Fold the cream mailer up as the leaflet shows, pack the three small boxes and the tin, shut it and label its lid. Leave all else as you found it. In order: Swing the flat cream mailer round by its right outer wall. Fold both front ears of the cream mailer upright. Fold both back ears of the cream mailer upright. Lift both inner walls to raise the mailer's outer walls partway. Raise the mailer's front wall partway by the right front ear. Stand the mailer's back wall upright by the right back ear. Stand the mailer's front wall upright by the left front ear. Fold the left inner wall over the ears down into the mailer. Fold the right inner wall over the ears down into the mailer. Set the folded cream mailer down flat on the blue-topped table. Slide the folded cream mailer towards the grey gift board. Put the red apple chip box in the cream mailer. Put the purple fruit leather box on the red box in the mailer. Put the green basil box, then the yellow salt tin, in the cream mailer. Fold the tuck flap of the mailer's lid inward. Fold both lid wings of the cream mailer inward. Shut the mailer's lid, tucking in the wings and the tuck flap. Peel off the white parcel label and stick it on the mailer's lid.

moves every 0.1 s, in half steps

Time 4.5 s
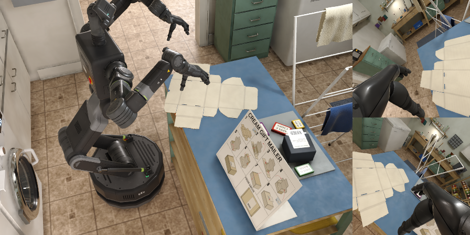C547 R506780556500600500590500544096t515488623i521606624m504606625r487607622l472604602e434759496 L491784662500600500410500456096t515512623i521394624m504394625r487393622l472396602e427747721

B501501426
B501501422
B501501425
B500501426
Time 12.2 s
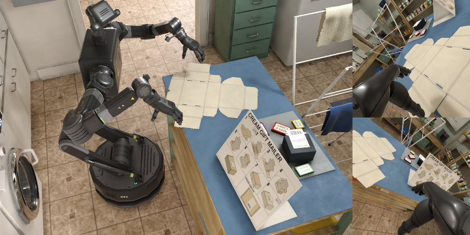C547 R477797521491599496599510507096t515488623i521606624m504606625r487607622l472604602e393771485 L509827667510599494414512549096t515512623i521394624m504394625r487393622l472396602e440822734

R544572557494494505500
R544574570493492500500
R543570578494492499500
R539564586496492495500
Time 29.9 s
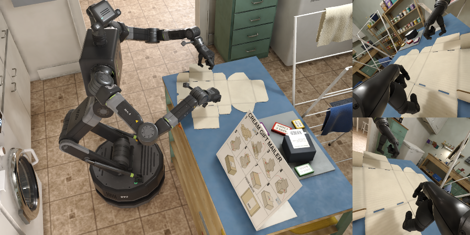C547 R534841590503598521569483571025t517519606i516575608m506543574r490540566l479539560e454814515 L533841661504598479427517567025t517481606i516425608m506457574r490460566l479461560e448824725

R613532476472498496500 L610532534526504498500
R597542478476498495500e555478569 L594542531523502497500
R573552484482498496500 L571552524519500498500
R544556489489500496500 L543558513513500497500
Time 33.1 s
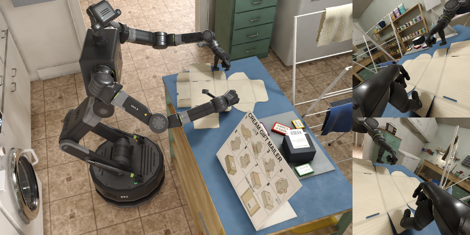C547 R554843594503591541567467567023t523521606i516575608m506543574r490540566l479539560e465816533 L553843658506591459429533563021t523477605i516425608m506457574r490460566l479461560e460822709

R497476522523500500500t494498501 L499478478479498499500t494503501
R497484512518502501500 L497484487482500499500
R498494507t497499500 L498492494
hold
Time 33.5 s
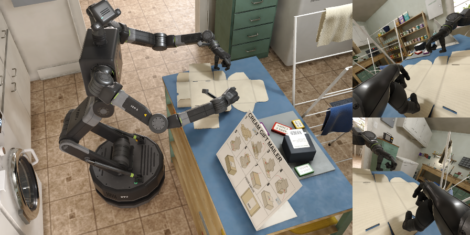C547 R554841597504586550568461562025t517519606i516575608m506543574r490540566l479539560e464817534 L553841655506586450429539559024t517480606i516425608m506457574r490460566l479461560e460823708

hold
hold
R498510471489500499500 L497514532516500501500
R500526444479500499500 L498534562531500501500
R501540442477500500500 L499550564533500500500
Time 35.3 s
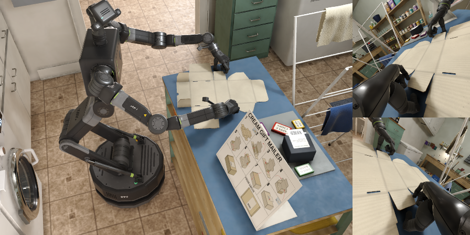C547 R555855586504596529567476570025t516519606i516575608m506543574r490540566l479539560e464817533 L553855667506596471429524566024t517480606i516425608m506457574r490460566l479461560e459823710

R495500526503500500500 L498500471t499501501
R495498526 L501500472
R497494520508500501500 L500500477497500500500
R499490511514500499500 L499500486492500499500
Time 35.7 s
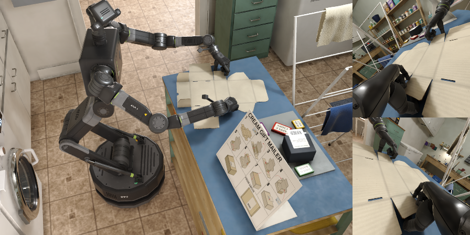C547 R555855591504595532567474569025t516519606i516575608m506543574r490540566l479539560e464818535 L553855662505595471429524566025t516481607i516425608m506457574r490460566l479461560e460823708

R499486506520500500500 L498494494484500499500
R498480504520500500500 L498486497479500499500t501500500
R497478502518500501500 L498480497476498498500
R497478502517500499500 L498478497479498499500
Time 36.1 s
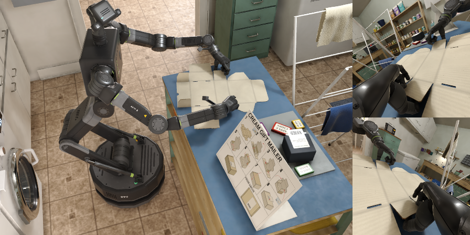C547 R555852592504590544567465565025t516519606i516575608m506543574r490540566l479539560e463820535 L553853661506591459429533562025t516481607i516425608m506457574r490460566l479461560e459825707

R498478504 L496478495484500499500
R498482507506500501500 L497478492e502494503
R497482510e506488498 L498480491
R497482510500500500500e506488498 L498480491t501500499
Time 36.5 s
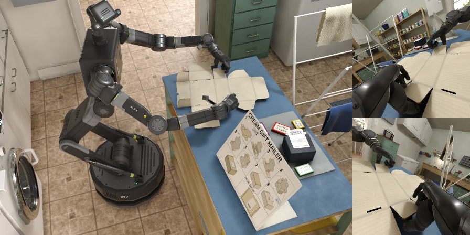C547 R555849593503587549568462563025t516519606i516575608m506543574r490540566l479539560e463820535 L553849659506588452429537560025t516481607i516425608m506457574r490460566l479461560e459825708

R497482510 L498482491
R496486511t501501500 L499484488
R497486512 L499482488t501499500
R497484512 L497484487
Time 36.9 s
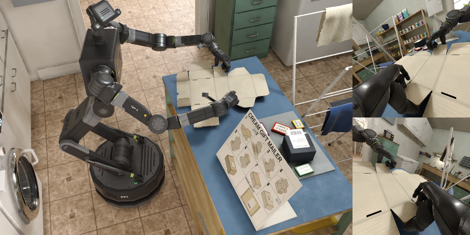C547 R554846595504587548567462563025t516519606i516575608m506543574r490540566l479539560e464819534 L553846657506588452429537560025t517481606i516425608m506457574r490460566l479461560e459824708

R498486514 L497486487
R498488514 L498488484
R497492510
hold
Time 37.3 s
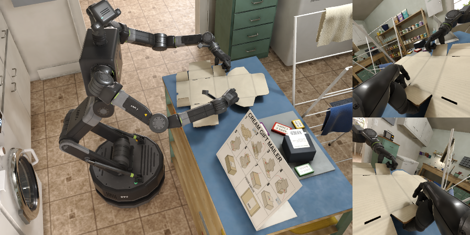C547 R555844598504587548567462563025t516519606i516575608m506543574r490540566l479539560e464818535 L553844655506588453429537560025t517481606i516425608m506457574r490460566l479461560e460823707

hold
Rr500500501
hold
R498506501 L499504498r499500500
R498520501r500501500 L500518497
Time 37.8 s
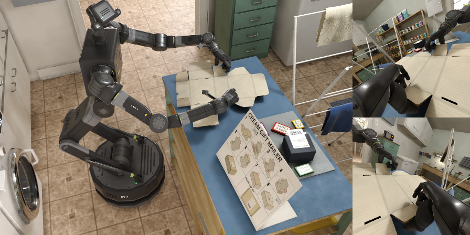C547 R555845598504587548567462563025t516519606i516575608m506543574r490540566l479539560e464818535 L553845655506588452429537560025t517481606i516425608m506457574r490460566l479461560e460823707

R498532501 L500530497
R500534500 L502534499
R500524503503502500500t502500500 L500520497496500498500t501500500
R496504508508502501500 L498500491492500499500
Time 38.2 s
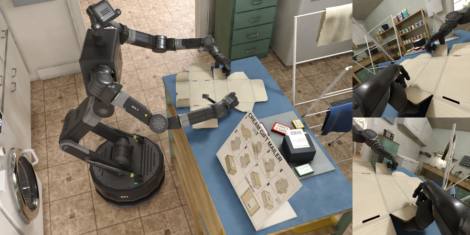C547 R555851598504587549568462563025t517519606i516575608m506543574r490541566l479539560e464821537 L554851654506587452429538560025t517481606i516425608m506457574r490460566l479461560e460825705

R495486514513500500500 L498486484487500500500t502500500r501500500
R496480518514500499500 L497480480484500499500
R497484522514500499500r500499500 L497484477484500499500
R495488529513500500500 L498486471487500500500
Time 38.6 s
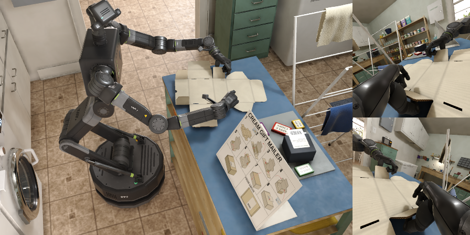C547 R555848600504582557568456559028t515517608i516575608m506544574r490540566l479539559e463823538 L554848651507582443430544556028t515483607i516425608m506456574r490460566l479461560e459826703

R495490526t504503498 L498492474
R495492514t506504498 L495494486t505496498r500500501
R495492496500500500500t508506497 L494494502500500500500
R492490483496500501500t508506497 L492494516506500501500t507494497
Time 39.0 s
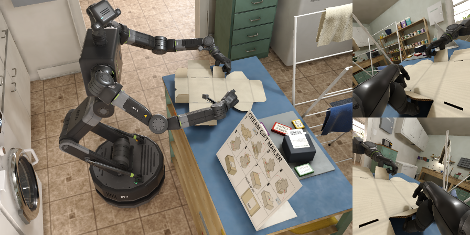C547 R554848600503582558567455559026t517518607i516575608m506544574r490540566l479539559e463823538 L554847652506582443430544556027t517482607i516425608m506456574r490460566l479461560e459826703

R492486476493502500500t506506497m500499501 L491492522507498500500t506495497m500501501
R496482475493502500500 L494486525506498501500t503496497m500501501
R497484482 L495486516
Rt500501499 L499490511503500500500
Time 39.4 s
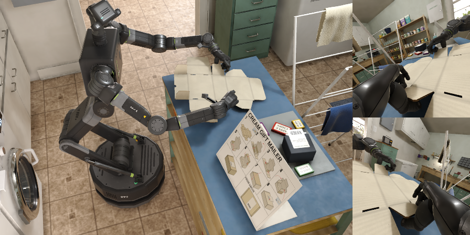C547 R554845596503584555568458560022t522522605i516575608m506543575r490540566l479539559e463821535 L553845656506584445430542557021t521478604i516425608m506457575r490460566l479461560e459825706

R499496498t500499500 L498496504t500501500
Rt499499500m500501500
Rt499498501 Lt499502501
Lt499502501
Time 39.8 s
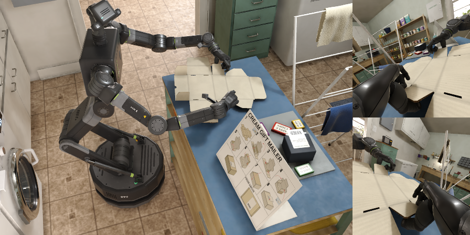C547 R554845596503584555568458560023t521521605i516575608m506544575r490540566l479539559e463821535 L553845656506584446430542558023t520479605i516425608m506457575r490460566l479461560e459825706

Rt499498501 Lt499503501m499500499
R497496500
Rt499499500 L497496500t500502501
Rt499499500 Lm500500499
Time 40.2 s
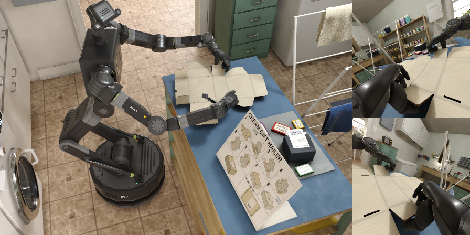C547 R554845596503584555568458560025t519519606i516575608m506544575r490540566l479539559e463821535 L553845656506584446430542558025t519481606i516425608m505457574r490460566l479461560e459825706

hold
hold
hold
R494510502 L494512502t500499500m501500500
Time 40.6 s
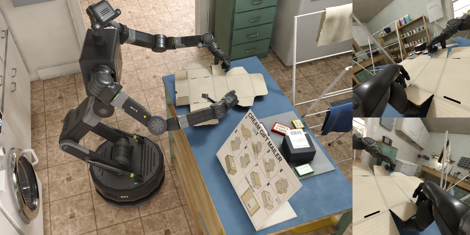C547 R554845596503584555568458560026t519519606i516575608m506544575r490540566l479539559e463821535 L553845656506584446430542558026t519482606i516425608m506456574r490460566l479461560e459825707

R494524505t501500500 L492524506
R494532502 L493532508
R498526497 L498526507
R497516487t501500500 L497518512
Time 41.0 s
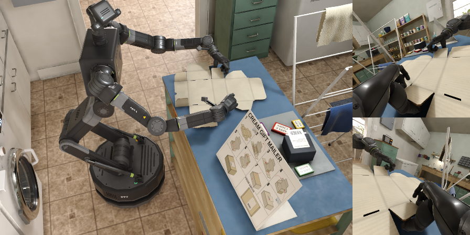C547 R553851596503584555568458560026t520519606i516575608m506544575r490540566l479539559e462823536 L552851657506584446430542558025t519481606i516425608m506456574r490460566l479461560e458827706

R499508478499500498500 L497506520
R499504473492500499500e502488486 L496502528508500501500t498499500
R498504474484500499500t498501500 L498502527516500501500t497500500
R499502476477500500500t497501500 L498504524523500500500
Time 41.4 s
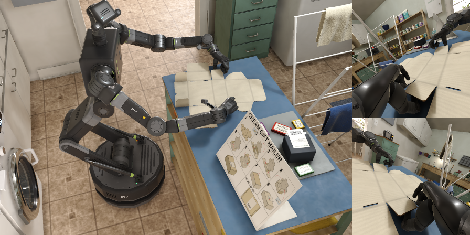C547 R553853590504587548568462563025t519519606i516575608m506544575r490540566l479539559e462822533 L552853663506588452430538560025t517481606i516425608m506456574r490460566l479461560e458826708

R498504481474500499500 L497506520526500501500t499500500
R499502488482500499500t498500500 L497502512518500501500
hold
hold
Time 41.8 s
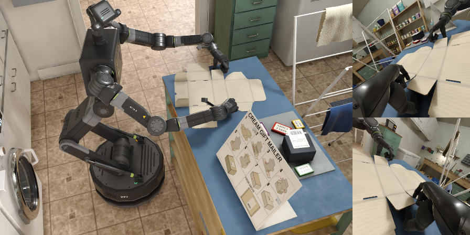C547 R554854588504592539568469567025t517519606i516575608m506544575r490540566l479539559e462819532 L552854665505592461430531564025t517481606i516425608m506456574r490460566l479461560e458824710

L497498500
hold
hold
hold
R497498502
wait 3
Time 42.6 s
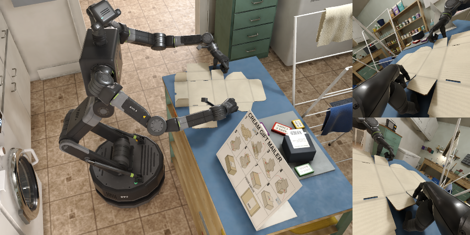C547 R553854588504592539568469567025t517519606i516575608m506544575r490540566l479539559e462819532 L552854665505592461430531564025t517481606i516425608m506456574r490460566l479461560e458824710

R502496509501482494500 L498494497500516493500
R505494519500464487500 L498492494499532486500
R502488526505464486500 L499488488496532485500
R497488520508474491500 L497488487493522490500
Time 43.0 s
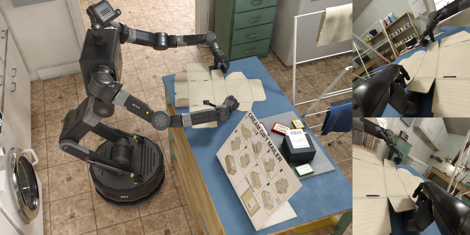C547 R554853592502591541550463578025t517519606i516575608m506544575r490540566l479539559e467817539 L552853664505591459445537575025t517481606i516425608m506456574r490460566l479461560e461822707

R494482512509488495500 L495484486494512495500
R495476509506496498500 L496476488494504499500
R495472514506500501500 L497472487493500500500
R498470517508500501500t501500500 L499470483492500499500
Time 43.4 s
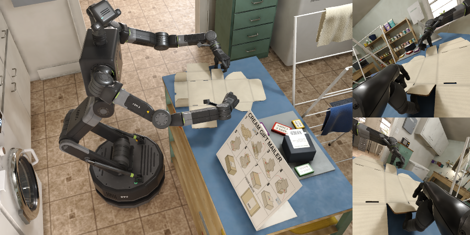C547 R554849594502589545547459578025t517519606i516575608m506544575r490540566l479539559e468816540 L552849661505589455447541575025t517481606i516425608m506456574r490460566l479461560e463821705

R496472521513500500500 L500474480489500499500
R497474522513500500500 L499474478487500500500
R495478524514500502500 L497478477484500499500
R495480524514500502500 L499480476486500498500
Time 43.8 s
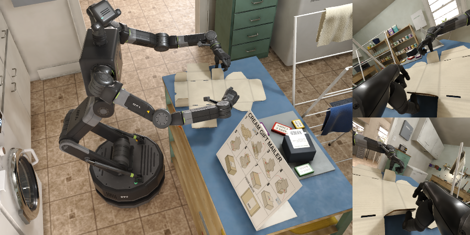C547 R554843599501584554547452574025t517519606i516575608m506544575r490540566l479539559e468817542 L552844656505584446448549570025t516481606i516425608m506456574r490460566l479461560e463821704

R497488515510500500500 L498488484490500500500
L497492492
hold
Rt500500501
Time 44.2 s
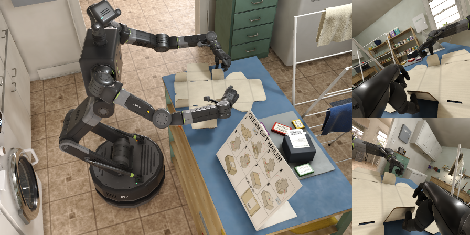C547 R554843600502582557547449572025t517519606i516575608m506544575r490540566l479539559e468818543 L552843654505582443448551569025t516481606i516425608m506456574r490460566l479461560e463822703

hold
R495496506504502502500t499501500 L498496491497498500500
R495492516511506504500 L500494477490496503500e500504493
R496492528512510506500 L502492466486492505500
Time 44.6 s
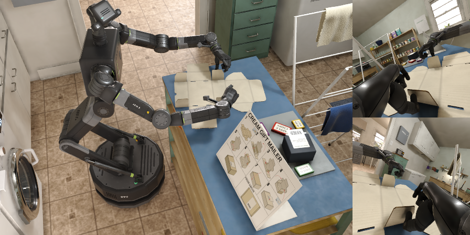C547 R553842603501580561550447568025t516519607i516575608m506544575r490540566l479539559e468819543 L552842651505580440446553565025t516481606i516425608m506456574r490460566l479461560e463823702

R498494537507516510500 L504494462492486509500t501499500
R500500540500522513500 L503502458500480513500
R500508543493526518500e495504494 L504508456506474518500
R501518544487530520500 L506516455510468520500
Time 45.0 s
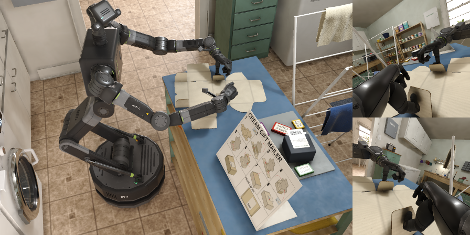C547 R554843610502580560563452561025t516520606i516575608m506544575r490540566l479539559e466822543 L553843644506580440434548558025t517481606i516425608m506456574r490460566l479461560e461826701

R503526543483536521500 L506526458514462522500
R504536535483540521500t501500500 L504536466514460522500
R502542526485540519500 L505542474514462522500
R502534516488530514500 L502536483511472514500
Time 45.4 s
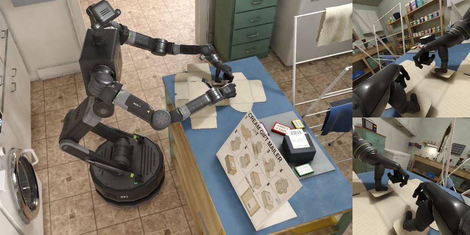C547 R555850617504587549583469546025t516520606i516575608m506544575r490540566l479539559e466820542 L555850637507587451414531542024t517480606i516425608m506456574r490460566l479461560e460828700

L501518492505484506500
R496484495502498499500 L498486507500500500500
R494450479507484492500 L495452519497516492500
R495430464505476486500 L494426535496526485500t500501500
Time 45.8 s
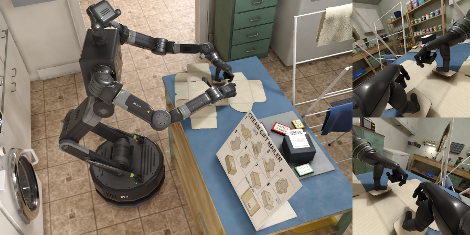C547 R555849616504587549584470545025t517520606i516575608m506544575r490540566l479539559e466819541 L555849638507588452413529540024t517480606i516425608m506456574r490460566l479461560e460827701

R495426454498470484500 L491426545502532483500
R485438444491468485500 L481436557503532485500t499501500
R469456433484470489500 L461456568502528486500
R450476422478470491500t499500500e485474441 L443474579497526487500t499500500
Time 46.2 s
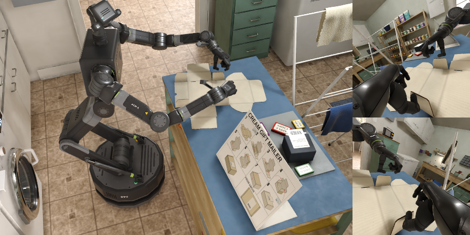C547 R551836603503590543567466566025t517520606i516575608m506544575r490540566l479539559e466815534 L550836651507587452429539559025t517481606i516425608m506456574r490460566l479461560e460823708

R440490412474470492500 L430490586495526486500
R434506404472468494500 L426504594495528486500
R434520402472468494500 L426514597493530485500e447512556
R434528402474468492500 L426520597493530485500
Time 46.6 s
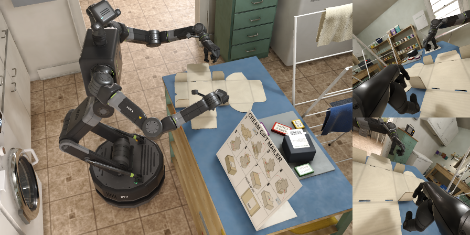C547 R538838583501597525549478584025t516520606i516575608m506544575r490540566l479539559e459811520 L535837670506585447447548570025t516481606i516425608m506456574r490460566l479461560e449826721

R436530403474468492500 L428524596495528486500
R439538411475472494500 L434532588496526488500
R448548426479476496500 L445542573497522490500
R463558445484482499500 L459552552498516494500
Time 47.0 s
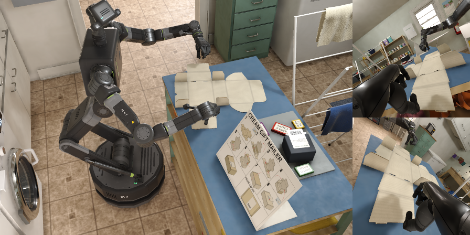C547 R526847565502599510531490594025t516520606i516575608m506544575r490540566l479539559e450811510 L523844687505583444464554576025t516481606i516425608m506456574r490460566l479461560e440828728

R478558469490490500500 L476556531498510497500
R489546486494496499500 L487544515499506498500
R495522494 L494522505
hold
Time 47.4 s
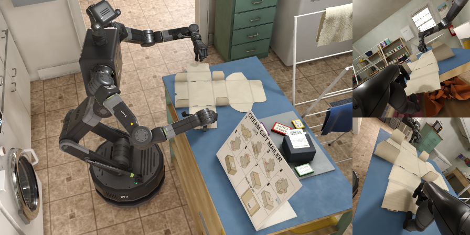C547 R524855562502600507528493596025t516520606i516575608m506544575r490540566l479539559e447813509 L521852690504582443467555577025t516481606i516425608m506456574r490460566l479461560e439830728

hold
hold
R499506498 L499504496
R501512494 L500508493
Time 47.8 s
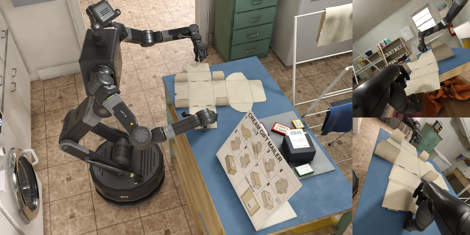C547 R524855562502600507528493596025t516520606i516575608m506544575r490540566l479539559e447813509 L521852690504582443467555577025t516481606i516425608m506456574r490460566l479461560e439830728

R500514493 L500512493
R499510498 L498508494
R497506512500498500500 L497506487
R496504521 L499500478
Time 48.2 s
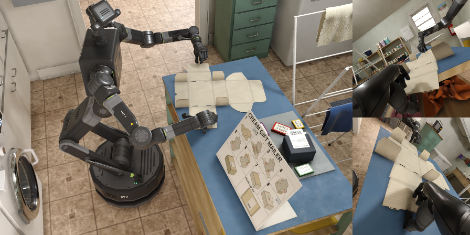C547 R524857562502600507528493596024t516520606i516574607m506544575r490540566l479539559e447814509 L521854687504582443467555577025t516481606i516425608m506456574r490460566l479461560e439831727

R496500518508500501500t501499501 L499500483
R497496512517500502500 L500498490
R498492507524500502500e493508498 L500498490t501499500
R496490505528500501500t502502499e490510497 L500494490500500500500
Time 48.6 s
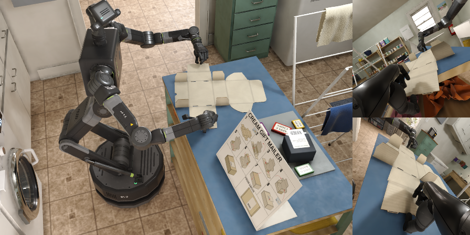C547 R525856563502598518528482594028t515517608i516575608m506544575r490540566l479539559e447815509 L521854687504582443467554577026t515482607i516425608m506456574r490460566l479461560e439832727

R497488502533500500500t502503498 L498492491t502498500
R495486504534500502500t503504498 L498488491503500500500
R496482505531500501500t503505498 L497486490506500501500t502497500
R496480508524498502500t503505498 L499482488507500500500t503496499
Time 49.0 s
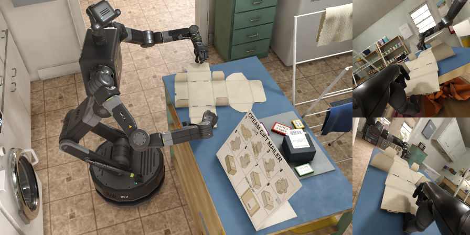C547 R524853563501592538528463589028t516517607i516575608m506544575r490540566l479539559e445818509 L521852687503584446467551579027t516483607i516425608m506456574r490460566l479461560e439831727

R497476512516498501500 L497478487512500499500
R498472517506500501500t503506498 L499472483516500501500
R496468521 L499468478518500501500t503495499
R495466524497500500500 L499468476518500501500
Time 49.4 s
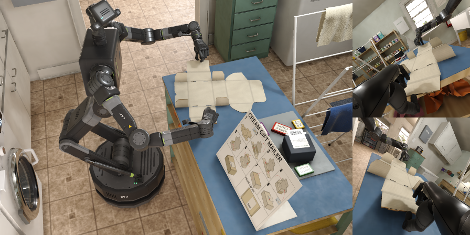C547 R524847564501591541528460587025t517519606i516575608m506544575r490540566l479539559e445818509 L521847685503590457467542585026t517482606i516425608m506456574r490460566l479461560e439828729

R496470528t502505498 L499472473
R497474525 L499476476t503495499
R496488511502496499500t502503499 L497488492499502498500
R495502491502494499500t501501500 L495500509500506497500t502496499
